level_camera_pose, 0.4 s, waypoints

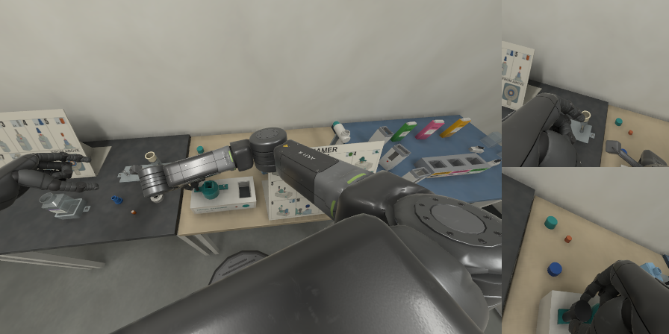R -218 564 324, 0 100 1, 34 -1 94, 14, tips 17 27 124, 16 67 126, 7 45 62, -10 43 56, -22 42 51. L -377 322 214, 57 70 43, 61 0 -79, 54, tips 16 0 125, 15 -93 126, 6 -44 74, -10 -40 66, -22 -39 59. Base. Head -23 54. Camera 691, 0 81 58, 100 0 0
R446641331500600501534499594014t500500500i500500500m500500500r500500500l500500500 L406581304557570543561500421054t500500500i500500500m500500500r500500500l500500500 B500500500 E500500

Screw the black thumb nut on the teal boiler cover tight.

R446641331500600500449500586018t499498500i500502500m500500502r500499501 Lr500500499
